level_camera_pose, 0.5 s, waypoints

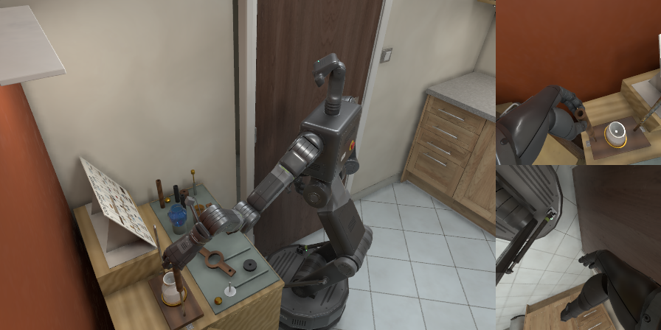R 362 1338 1554, 90 42 -8, -32 80 51, 96, tips 15 -12 123, 21 106 124, 4 106 125, -13 107 122, -28 104 102. L -228 937 758, -23 94 27, 77 1 63, 15, tips 15 -32 124, 24 -62 126, 6 -61 125, -10 -43 56, -22 -41 51. Base. Camera 2055, 0 59 80, 100 0 0
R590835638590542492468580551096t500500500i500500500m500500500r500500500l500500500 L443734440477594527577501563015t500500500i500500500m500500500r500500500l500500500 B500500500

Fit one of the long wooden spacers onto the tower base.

L443753439465584541577501564000t503484495i498511496m500506498l501501501
